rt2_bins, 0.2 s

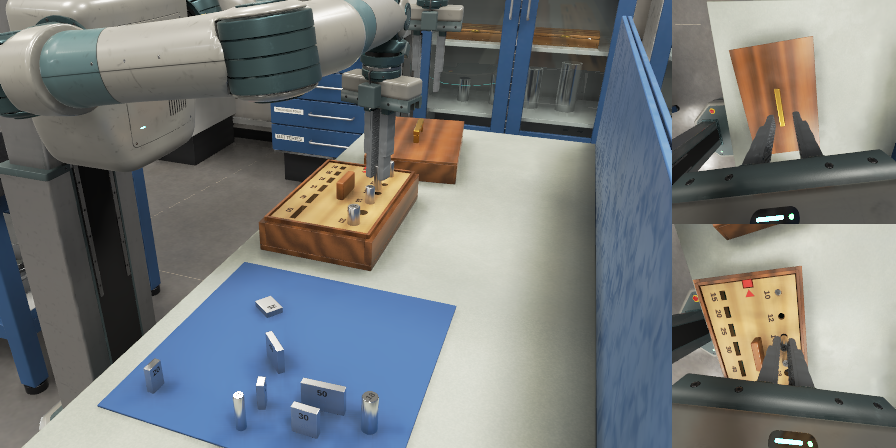R 528 46 96, 0 0 -100, 96 -28 0, 13. L 531 403 164, 0 0 -100, 99 11 0, 32. Base. Camera 788 -891 484, -30 84 -45, 94 34 0

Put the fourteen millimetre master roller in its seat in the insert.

0 128 128 127 128 128 128 255 128 128 128 128 128 128 192 128 128 128
